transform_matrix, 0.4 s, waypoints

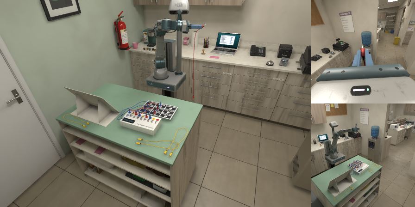R 364 473 687, -38 92 -8, 92 38 0, 12. Base. Camera 1626 830 996, -70 -41 -58, -47 88 -6
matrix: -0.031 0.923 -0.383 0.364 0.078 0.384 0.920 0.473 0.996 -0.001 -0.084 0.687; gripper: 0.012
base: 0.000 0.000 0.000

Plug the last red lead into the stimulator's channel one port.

gripper: 0.000
